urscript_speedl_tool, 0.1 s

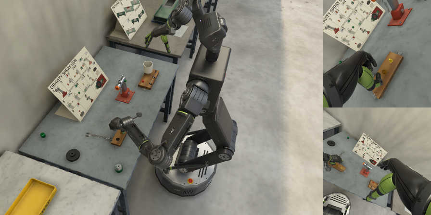R 23 744 1008, 0 100 0, -95 0 31, 96, tips 15 -12 123, 21 106 124, 4 106 125, -13 107 122, -28 104 102. L -185 1224 825, 0 100 0, 67 1 -74, 11, tips 17 -29 106, 18 -65 107, 6 -43 74, -10 -40 67, -22 -39 60. Base. Camera 2042, 4 77 64, 100 -6 0

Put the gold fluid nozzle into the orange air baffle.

speedl(in_tool([0.000, 0.000, 0.000, 0.00, 0.00, 0.00]), a=5) # right
rq_move(0) # right
set_thumb([0.000, 0.000, 0.000]) # right
set_index([0.000, 0.000, 0.000]) # right
set_middle([0.000, 0.000, 0.000]) # right
set_ring([0.000, 0.000, 0.000]) # right
set_little([0.000, 0.000, 0.000]) # right
speedl(in_tool([0.014, 0.001, 0.067, 0.00, 0.00, 0.00]), a=5) # left
rq_move(228) # left
set_thumb([0.000, 0.000, 0.000]) # left
set_index([0.000, 0.000, 0.000]) # left
set_middle([0.000, 0.000, 0.000]) # left
set_ring([0.000, 0.000, 0.000]) # left
set_little([0.000, 0.000, 0.000]) # left
set_base([0.000, 0.000, 0.00])
